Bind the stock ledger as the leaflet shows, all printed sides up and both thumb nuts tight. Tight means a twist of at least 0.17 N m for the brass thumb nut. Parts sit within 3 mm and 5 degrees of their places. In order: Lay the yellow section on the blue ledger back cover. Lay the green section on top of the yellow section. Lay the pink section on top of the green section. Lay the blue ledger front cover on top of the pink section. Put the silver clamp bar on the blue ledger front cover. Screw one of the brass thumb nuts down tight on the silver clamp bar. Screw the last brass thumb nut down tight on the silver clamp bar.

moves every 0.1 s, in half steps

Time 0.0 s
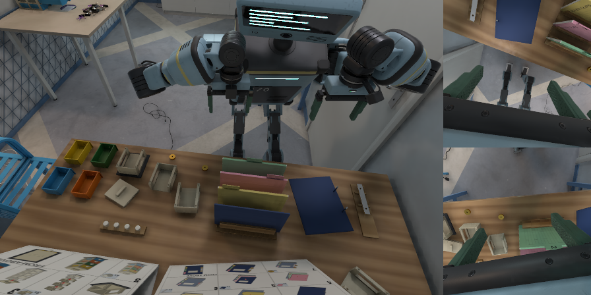C552 R514636397500600500600500502110e447617411 L588622376500600500400500499110e652602403

hold
B499497505
B497491518
B495483534
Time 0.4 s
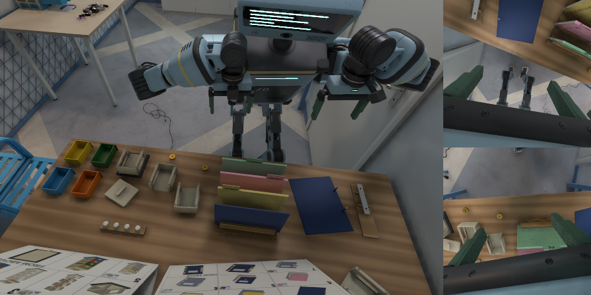C552 R515636396500600500600500505110e447617409 L591622377500600500400500496110e652602405

B493476547
B491471554
B491471555
B493475549
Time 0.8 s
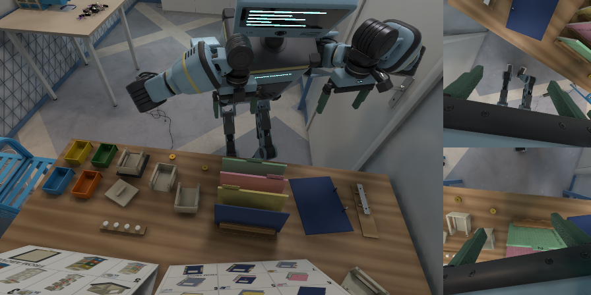C552 R519636393501600500598500521110e450617395 L596622387500600500402500480110e653603423

B495481537
B497489522
B499497510
B500500514
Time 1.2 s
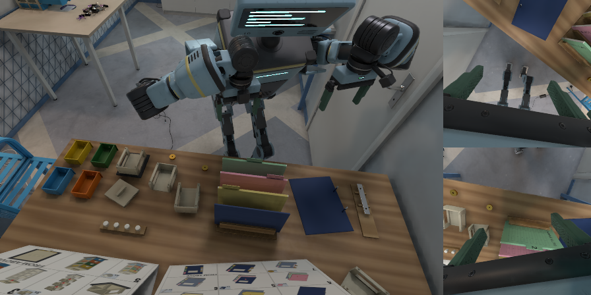C552 R521636391501600500596500527110e453617388 L598622390500600500404500474110e653602432

B499499529
B499498546
B499497557
B498497565
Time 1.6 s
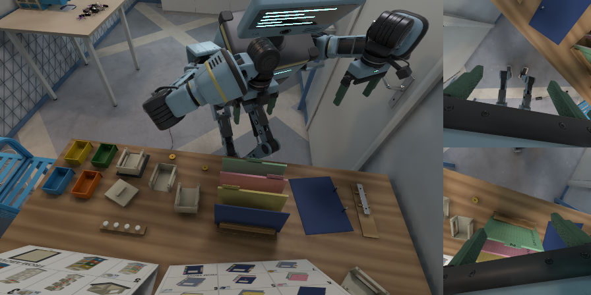C552 R536636389501600500591500541110e466617378 L613622399500600500408500460110e660602446

B498496568
B498496566
B499497559
B499498548
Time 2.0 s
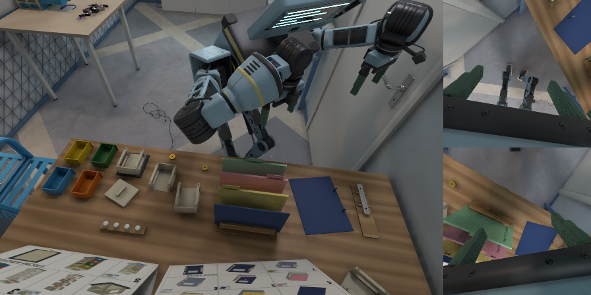C552 R555636390501600500582500558110e490617365 L629622415500600500418500443110e666602471

B499498534
B500499518
hold
hold
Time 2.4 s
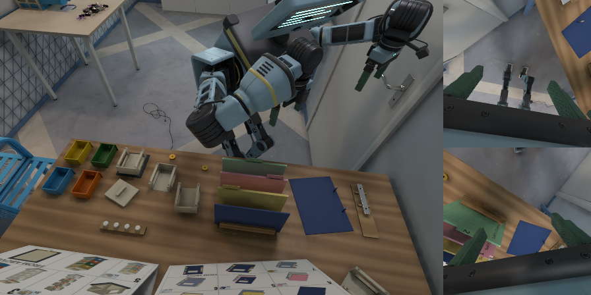C552 R560636391501600500579500562110e498617362 L632622419500600500421500439110e667603479

hold
hold
R500500500503502501494
R499500503512516511500e498480505
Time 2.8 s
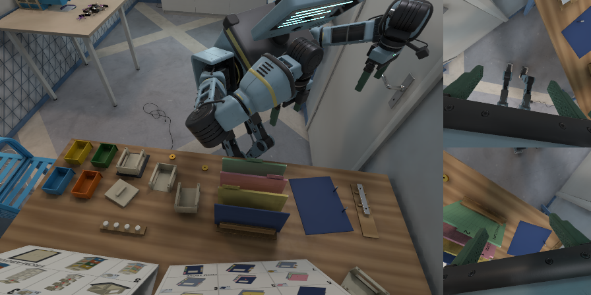C552 R560636391499600502580500560104e498617362 L632622419500600500421500439110e667602479

R498498507522532522493e497462510
R499496509526540525500e496458512
R499496509526542525494e496458514
R501494508527542524500e501476508
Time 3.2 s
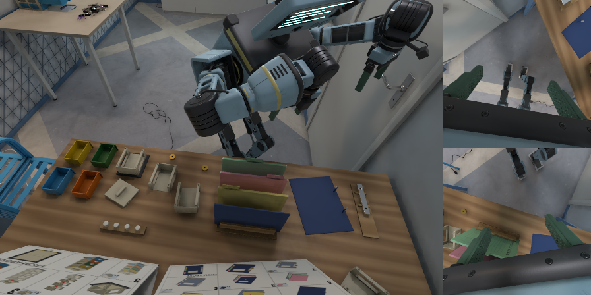C552 R560636393484596523594507534091e497609364 L632622419500600500421500439110e667603479

R505494509527544524494e509496501
R509496508525544523500e508506497
R513496506523544524494e508506497
R515498507522546522500e506504498
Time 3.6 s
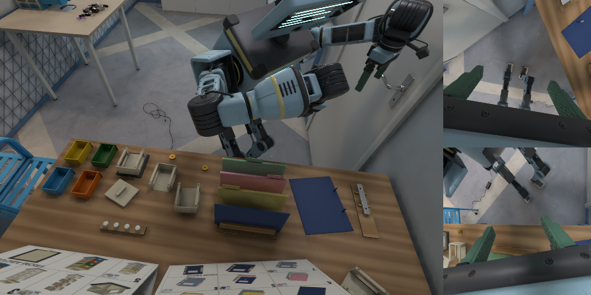C552 R562635394480586548598521503079e499609364 L632622419500600500421500439110e667602479

R519500506520546521494
R525498504518548521500
R530500500515550520493
R535504496511550519500
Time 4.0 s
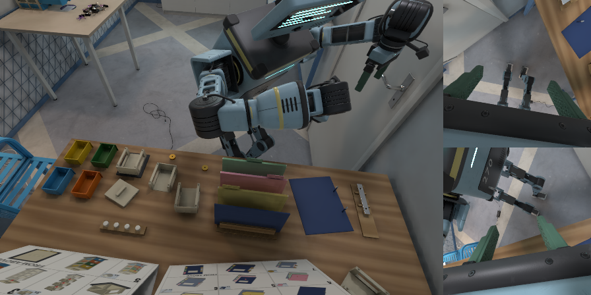C552 R568635395488576564588537472066e499610364 L632622419500600500421500439110e667602479

R538504493506552517494
R541506490501554516500e495488504
R542508486497552516494
R543512477491552516500
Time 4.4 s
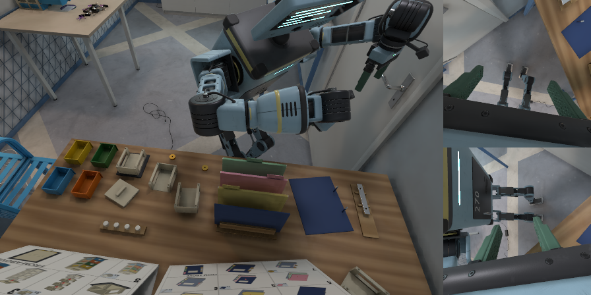C552 R577636392505575566565547441054e499609364 L632622419500600500421500439110e667602479

R540514467486552515494
R532518457481548517500
R525518449474546517493
R511518439470544517500
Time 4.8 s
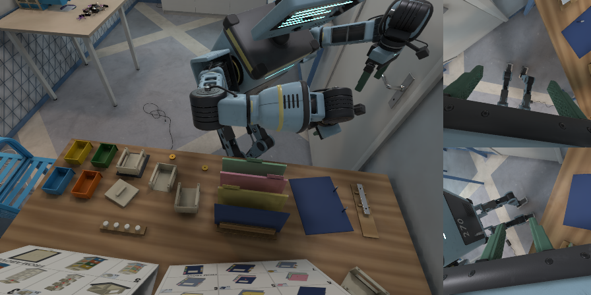C552 R583640382516586548532542415041e499605366 L632622419500600500421500439110e667602479

R495518430470540517500e491488505
R475518420469534519500e486496503
R457518413469530519500e480508498
R442516412470524519500e473504501
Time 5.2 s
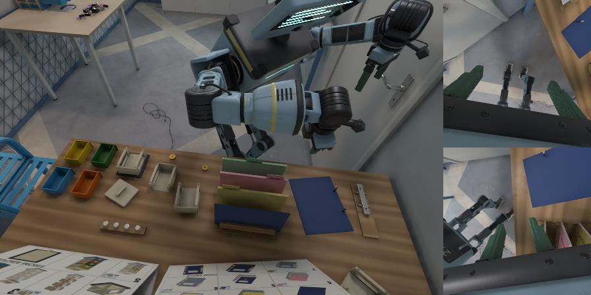C552 R577644364512596524504523403041e496604366 L632622419500600500421500439110e667602479

R430516412475520519500
R423512417479516518500
R418510420482512517500
R415510426486508515500
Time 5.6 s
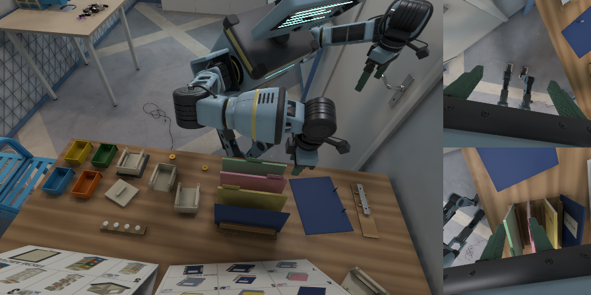C552 R559647346501600508490508401041e488605367 L632622419500600500421500439110e667603479

R413514431489506517500e462506507
R410518436489504518500
R417522444492502520500
R449516469
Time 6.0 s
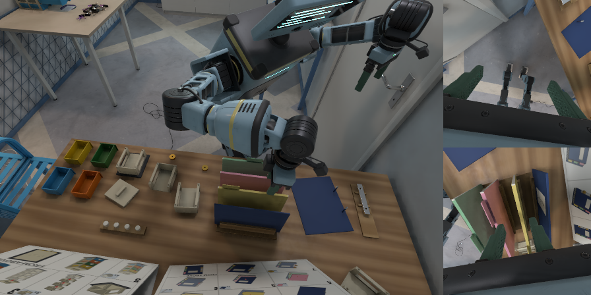C552 R541651333489599502487501401041e481608368 L632622419500600500421500439110e667603479

R484506491499500504500
hold
hold
R497534499500500500487
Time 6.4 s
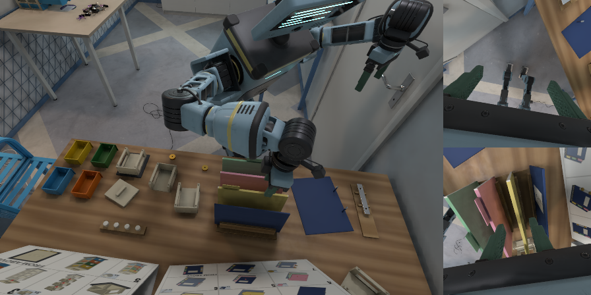C552 R541651333488599502487500401041e480608368 L632622419500600500421500439110e667603479

R493566498498498501500
R491570499
R494554500e487514500
R496534501
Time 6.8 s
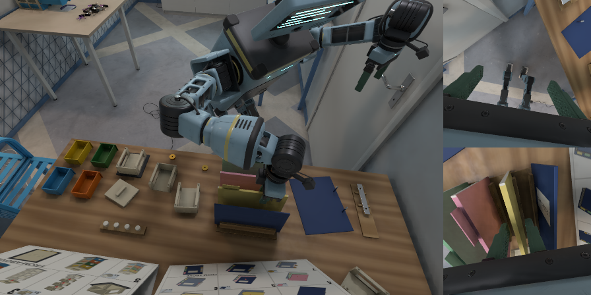C552 R539665332487599501488499401028e477613367 L632622419500600500421500439110e667603479

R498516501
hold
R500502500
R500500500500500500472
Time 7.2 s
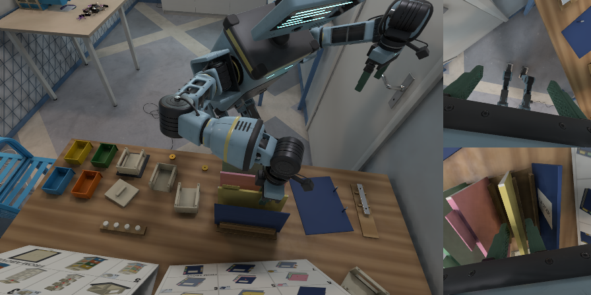C552 R539667333488599501488499401027e477614367 L632622419500600500421500439110e667603479

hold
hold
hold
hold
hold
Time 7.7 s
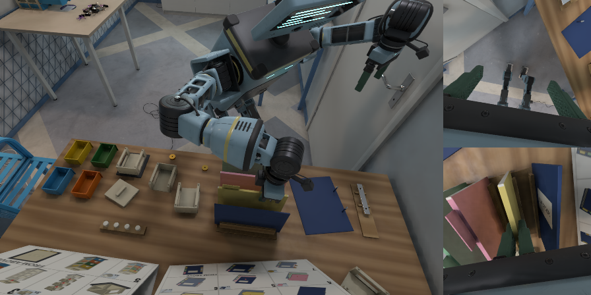C552 R539666333488599501488499401007e477614367 L632622419500600500421500439110e667603479

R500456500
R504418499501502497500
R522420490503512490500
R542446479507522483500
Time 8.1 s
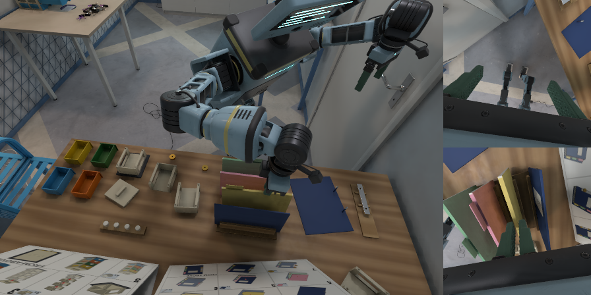C552 R542652331493600503482502402008e479610368 L632622419500600500421500439110e667603479

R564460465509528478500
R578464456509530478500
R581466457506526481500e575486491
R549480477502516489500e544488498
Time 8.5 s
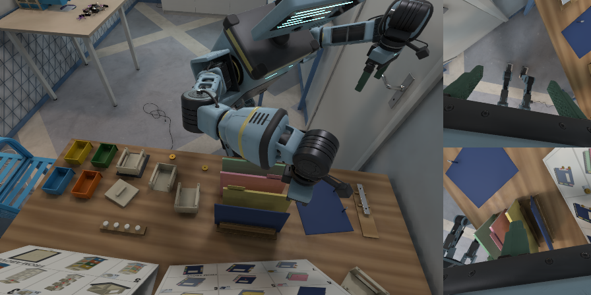C552 R558645323509599510464512408000e493607365 L632622419500600500421500439110e667602479

hold
hold
R467512522495484510529
R441522544493468522540
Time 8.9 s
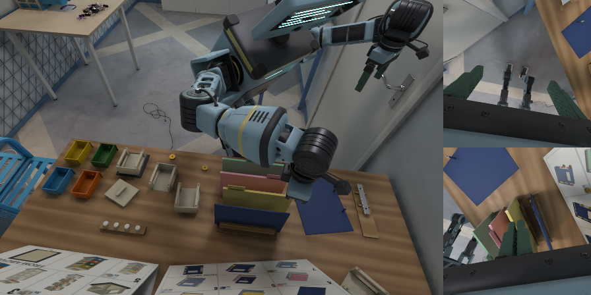C552 R554647326504600508470508405011e492607366 L632622419500600500421500439110e667603479

R435528546490464527500
R444528534490468527500
R469520519493480517500
hold
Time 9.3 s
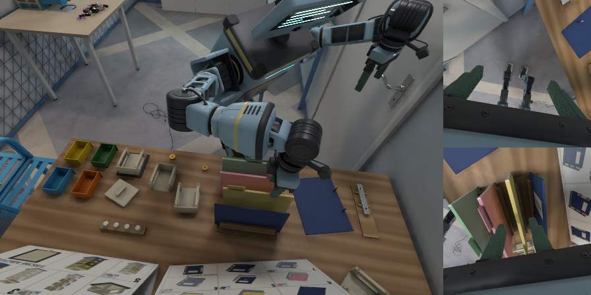C552 R544651332488599501488499401040e483608367 L632622419500600500421500439110e667603479

hold
hold
R497532499503500501488
R493564498
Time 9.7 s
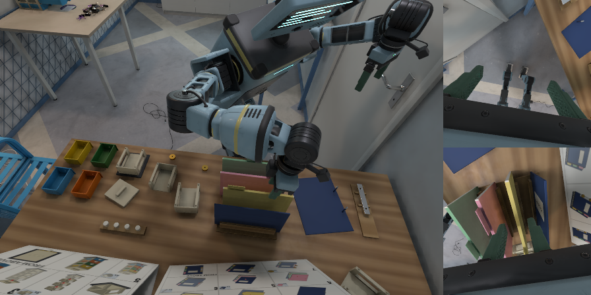C552 R544656332487599502488500401029e483609367 L632622419500600500421500439110e667602479

R491570499e486522496
R494554502e487512500
R496532501
R498516501
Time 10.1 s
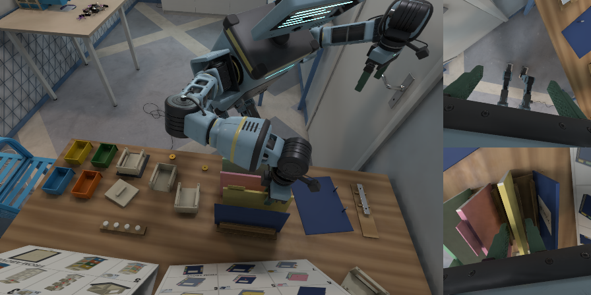C552 R543666332487599502488500401028e481612366 L632622419500600500421500439110e667603479

R500506500
hold
hold
R500500500500500500472
hold
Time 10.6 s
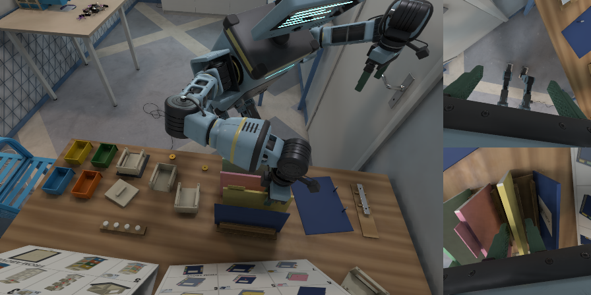C552 R543666332487599502488500401023e481613366 L632622419500600500421500439110e667602479

hold
hold
hold
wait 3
R500456500
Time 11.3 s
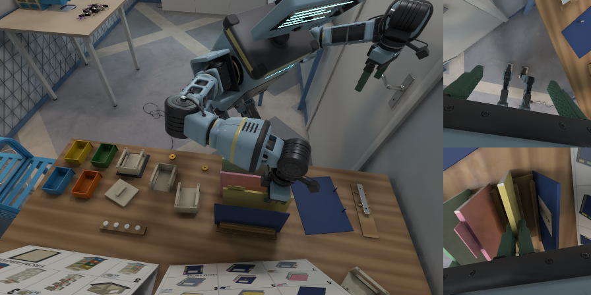C552 R543666332487599502488500401007e481613366 L632622419500600500421500439110e667602479

R504416499501502497500
R525412492504508486500
R547434482509516476500
R567448468509520471500
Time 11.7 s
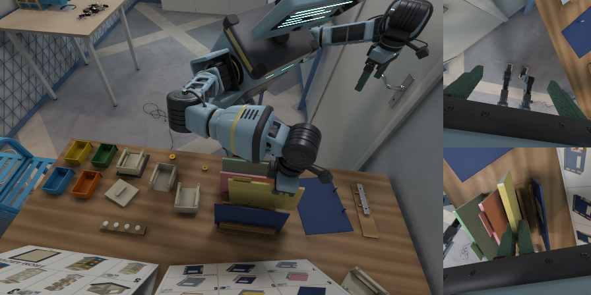C552 R548650330498600506482505402007e484608367 L632622419500600500421500439110e667602479

R581456459509522471500
R588462459510524473500
R589468459509526476500e581492495
R584476461509528478500e583496497
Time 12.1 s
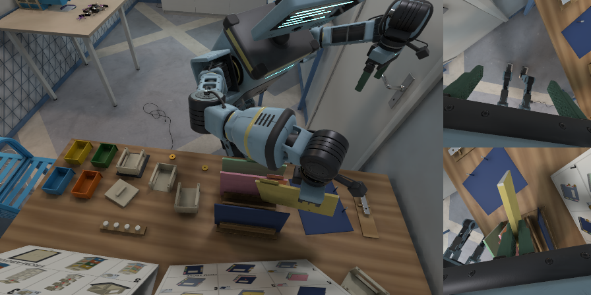C552 R566642321519597512467518407007e500607365 L632622419500600500421500439110e667602479

R577484465510530480500e578504499
R567492473511530483500e566508502
R557496480512532485500
R546502493513532489500
